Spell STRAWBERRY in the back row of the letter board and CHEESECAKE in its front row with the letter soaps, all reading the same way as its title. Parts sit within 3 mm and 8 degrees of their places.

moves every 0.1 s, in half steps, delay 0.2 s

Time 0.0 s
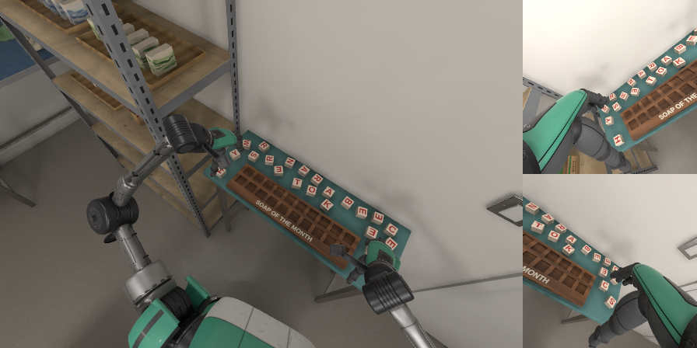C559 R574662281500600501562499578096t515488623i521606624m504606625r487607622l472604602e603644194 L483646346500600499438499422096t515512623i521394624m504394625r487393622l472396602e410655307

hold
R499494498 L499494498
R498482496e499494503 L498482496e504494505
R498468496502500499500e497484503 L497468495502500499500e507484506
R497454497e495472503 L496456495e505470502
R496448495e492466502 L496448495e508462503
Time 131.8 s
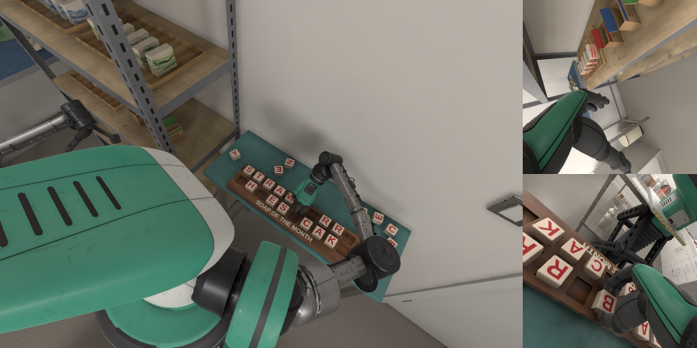C559 R550710340495600504440500420031t515522624i524567626m506568625r490543556l478542551e578652280 L353666377431569479502472404096t515512623i521394624m504394625r487393622l472396602e337616296

Rt500499500i500502500m500502500
R500494500t500499500i500503500m500503500
R500484500t500498500i500503500m500503500
R500472500t500493500i500510500m500509500r500500503l501498502
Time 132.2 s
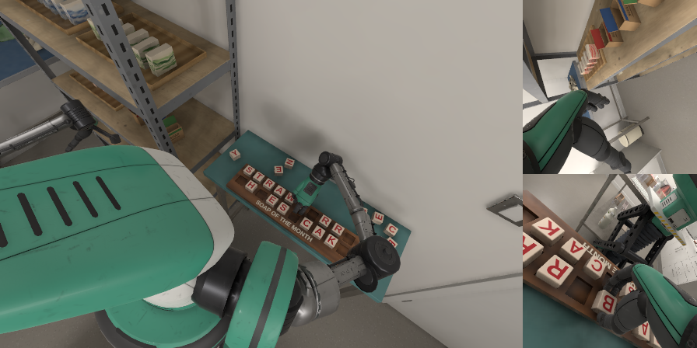C559 R550711340495600504440500420035t514519625i524569626m506570625r490543556l478542551e578652280 L353666377431569479502472404096t515512623i521394624m504394625r487393622l472396602e337616296

R504466498500502500500i500510500m500509500r500499504l501497503
R518468495500510500500t501496500r500498507l501498505
R536476490501522501500
R565486484503538503500m500501500r499500504l500500503
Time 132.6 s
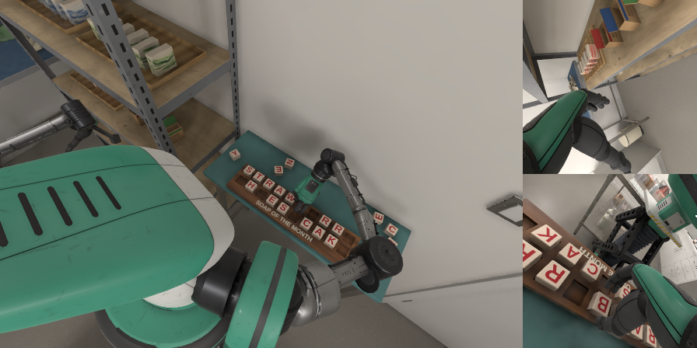C559 R551706339495600504440500420048t514514625i524578626m506577625r490542558l479540553e579651279 L353666377431569478502472404096t515512623i521394624m504394625r487393622l472396602e337616296

R590496477503550503500r500500502
R605500473503558503500r500500502l500500502
R611500473504562504500
R611498473506564503500r500500502l500500502
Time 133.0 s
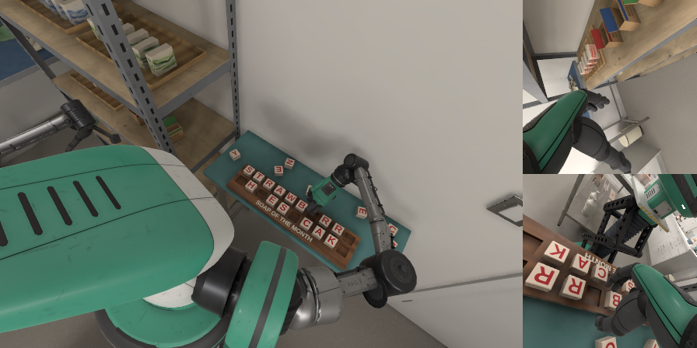C559 R562703337495600507423500436052t515513625i524580626m506580625r490541564l479539557e582648270 L353666377431569478502472404096t515512623i521394624m504394625r487393622l472396602e337616296

R611498473506564503500r500499501e511470444
R611498473504562501500
R609498471506562500500
R608500473506564500500
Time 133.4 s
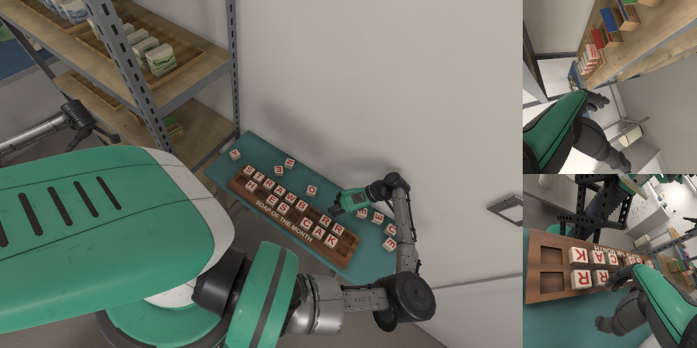C559 R584703331497599512403500476052t515513625i524580626m506580625r490541566l478539559e585643258 L353666377431569479502472404096t515512623i521394624m504394625r487393622l472396602e337616296

R609500471507564498500
R609498471506564497500
R608498473506562497500
R600498476504558498500
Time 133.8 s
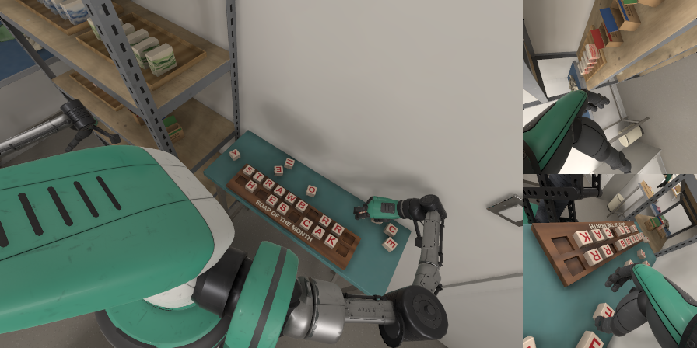C559 R607703326503599516402499521052t515513625i524580626m506580625r490540566l478539559e585639250 L353666377431569479502472404096t515512623i521394624m504394625r487393622l472396602e337616296

R588502479504552498500
R565512484503538497500
R542524490503524497500
R520528497500512497500
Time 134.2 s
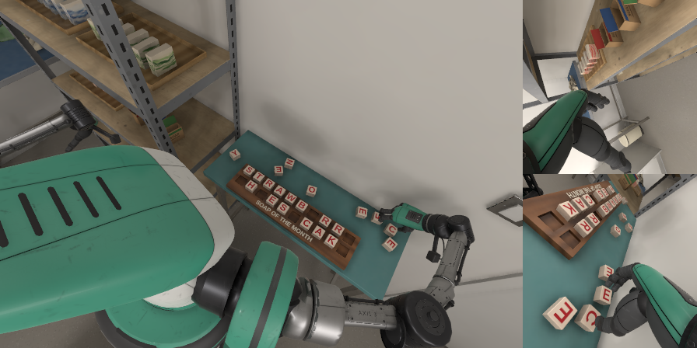C559 R629703320511598516421499561052t515513625i524580626m506580625r490540566l478539559e585638247 L353666377431569479502472404096t515512623i521394624m504394625r487393622l472396602e337616296

R507528498
R500518500
R500510500
R499504501
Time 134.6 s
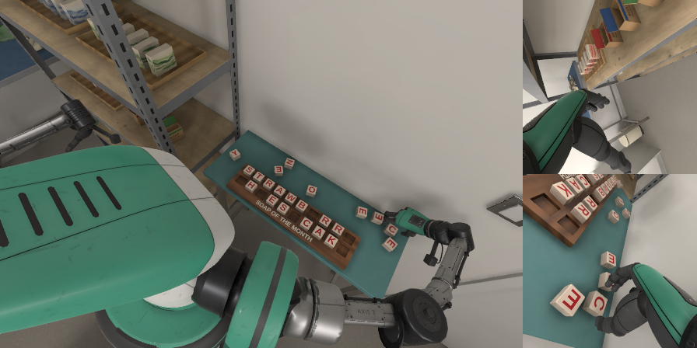C559 R633708320514598515426500567052t515513625i524580626m506580625r490540566l478539559e585640248 L353666377431569479502472404096t515512623i521394624m504394625r487393622l472396602e337616296

hold
hold
hold
R500504500500498500500t500503500i500497500m500497500
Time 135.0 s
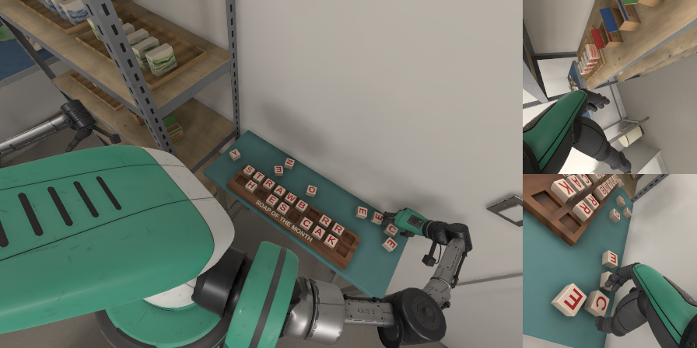C559 R633710320514598515426500567052t515513625i524580626m506580625r490540566l478539559e585641249 L353666377431569479502472404096t515512623i521394624m504394625r487393622l472396602e337616296

R499508499t500505500i500494500m500495500
R500512500t500505500m500495500
R501512499t500501500i500499500m500499500
R500514500t500505499i499497499m500497499r500500499
R500514500t500502500i500499500m500499500r500501500
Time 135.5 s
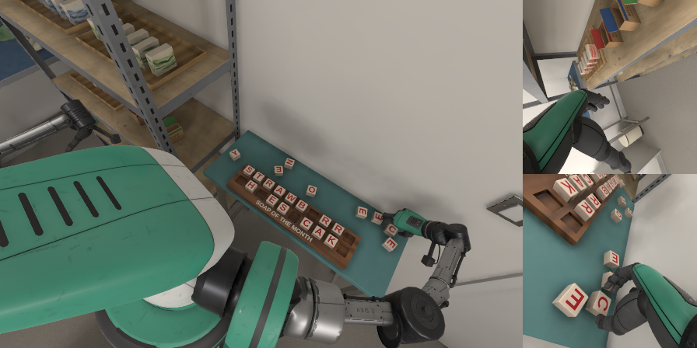C559 R633711320514598515425500567044t515517625i524576626m506576625r490540566l478539559e585641249 L353666377431569479502472404096t515512623i521394624m504394625r487393622l472396602e337616296

R500512500t500504500i500497500m500498500
R500506500t499500500i501500500r500500501
Ri500500499
Ri500501500m500501501
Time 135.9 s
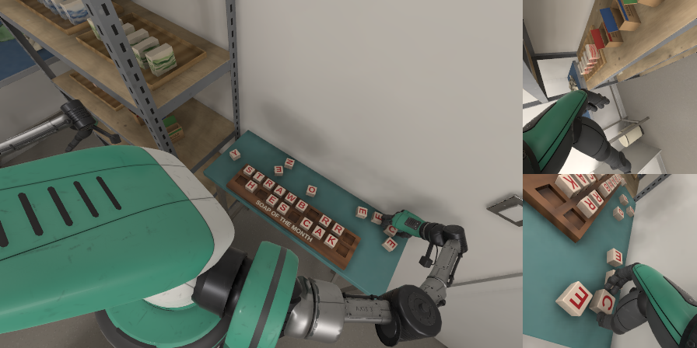C559 R633714320514598515425500567039t515520625i524574626m506574625r490541566l478539559e585643250 L353666377431569479502472404096t515512623i521394624m504394625r487393622l472396602e337616296

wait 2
Rt500505500i500495500m500495500
Ri500494500m500494500
Ri500494500
Rt500501500i500499500m500499499
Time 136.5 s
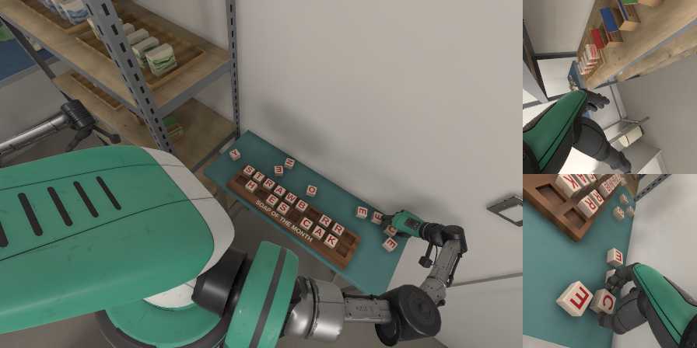C559 R633714320514598515425500567035t515522624i524572626m506572626r490540566l478539559e585643250 L353666377431569479502472404096t515512623i521394624m504394625r487393622l472396602e337616296

Rt501507498i499498499m500497498r500500499
Rt501513498i499496499m500495498r500500497l501500497
Rt502516497i499493499m500493498
Rt501514497i499493498r500500497
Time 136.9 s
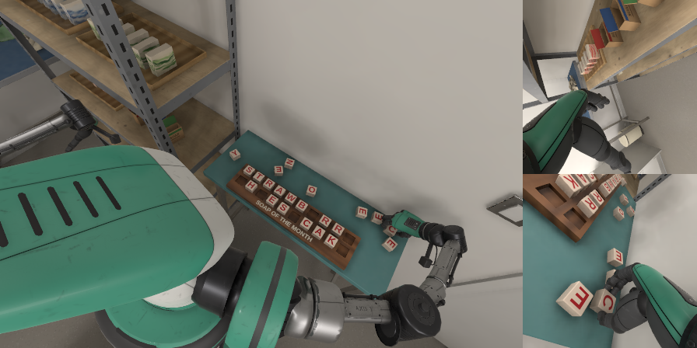C559 R633714320514598515425500567033t515522624i524570626m506570625r490540566l478539559e585643250 L353666377431569478502472404096t515512623i521394624m504394625r487393622l472396602e337616296

Rt501514497i499492498m500492498r500500497l501501497
Rr500500497
R500494500r500500497
R500482500r500500497l500500498
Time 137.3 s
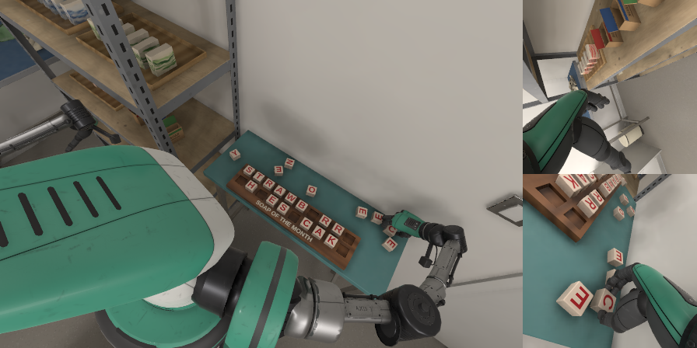C559 R633714320514598515425500567031t515524624i524570625m506570625r490540562l479539555e585643250 L353666377431569479502472404096t515512623i521394624m504394625r487393622l472396602e337616296

R500466500
R499452501r500501497l500500498
R490448502
R473452508501498501500
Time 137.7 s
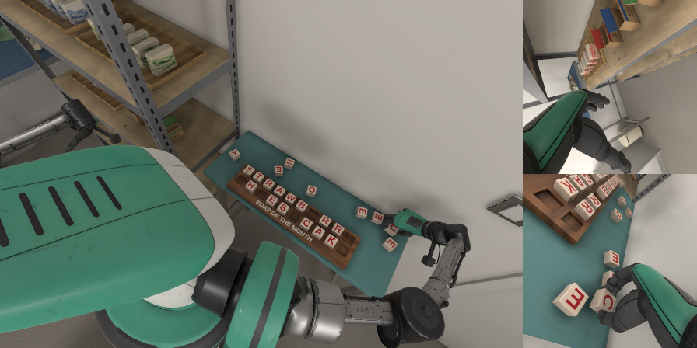C559 R633710320514598515425500567031t515523624i524570625m507570625r491540559l479540553e585642249 L353666377431569478502472404096t515512623i521394624m504394625r487393622l472396602e337616296

R451464517r499501499l500501499
R426480526500498500500
R408490531
R399496534r500502499l500501499
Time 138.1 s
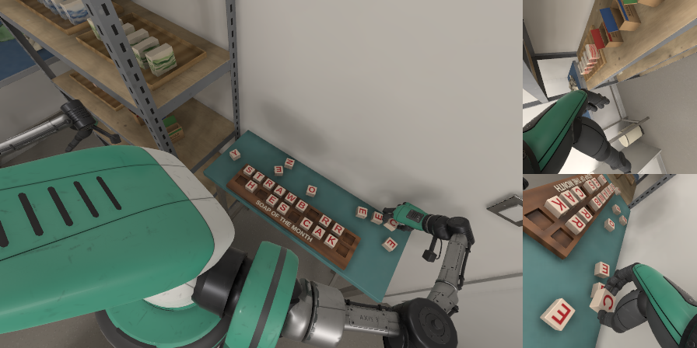C559 R626701322514598516425500566031t515523624i524570625m507570625r490541557l479540552e585636244 L353666377431569478502472404096t515512623i521394624m504394625r487393622l472396602e337616296

R395498536501498501500
R394500537
R394500537501496501500
R394500537
